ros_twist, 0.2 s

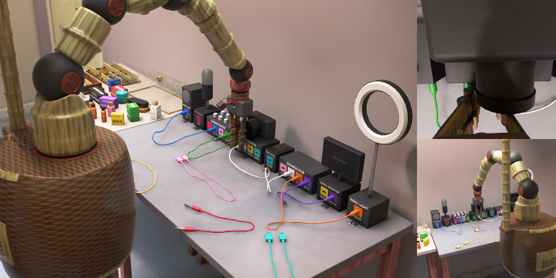R 702 58 852, -1 0 -100, -4 -100 0, 20. Base. Camera -467 -1245 1697, 56 71 -43, 78 -62 0

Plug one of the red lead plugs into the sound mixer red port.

twist: {linear: {x: -0.020, y: 0.001, z: 0.049}, angular: {x: 0.00, y: 0.00, z: 0.00}}
gripper: {position: 0.020}
cmd_vel: {linear: {x: 0.000, y: 0.000}, angular: {z: 0.00}}
